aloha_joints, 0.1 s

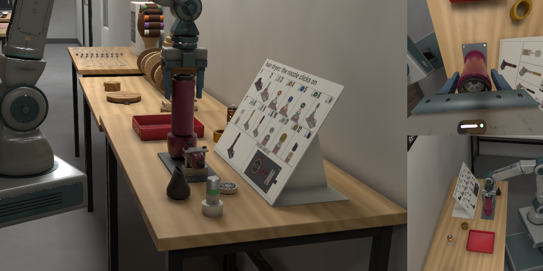R joints 9 7 -12 112 2 61 -91, 442 -141 185, -1 0 -100, 94 -35 -1, 74. Torso joints 423. Base. Camera -388 -1275 471, 60 75 -27, 79 -62 3
[0.161, 0.128, -0.208, 1.956, 0.028, 1.067, -1.594, 0.67, 0.423, 0.000, 0.000, 0.000]

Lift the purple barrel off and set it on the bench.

[0.126, 0.129, -0.242, 1.955, 0.027, 1.068, -1.139, 0.67, 0.423, 0.000, 0.000, 0.000]
